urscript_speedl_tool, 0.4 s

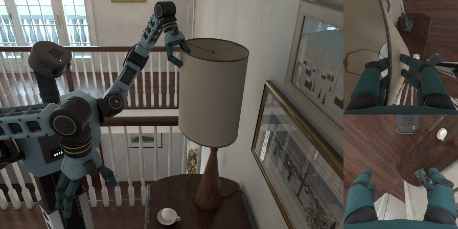R -202 499 458, 0 100 0, 68 0 73, 112, tips 19 -66 131, 19 66 131, -19 66 131, -19 -66 131. L 43 359 1013, 31 85 -43, -95 22 -23, 0, tips 19 3 129, 19 -8 130, -19 -5 130, -19 6 130. Camera 1973, 1 51 86, 100 -1 0

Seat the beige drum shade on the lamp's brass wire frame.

speedl(in_tool([0.000, 0.000, 0.000, 0.00, 0.00, 0.00]), a=5) # right
rq_move(0) # right
set_thumb([0.000, 0.000, 0.000]) # right
set_index([0.000, 0.000, 0.000]) # right
set_middle([0.000, 0.000, 0.000]) # right
set_ring([0.000, 0.000, 0.000]) # right
speedl(in_tool([-0.008, -0.014, 0.020, -0.07, -0.03, -0.04]), a=5) # left
rq_move(255) # left
set_thumb([0.000, 0.000, 0.000]) # left
set_index([0.000, 0.000, 0.000]) # left
set_middle([0.000, 0.000, 0.000]) # left
set_ring([0.000, 0.000, 0.000]) # left
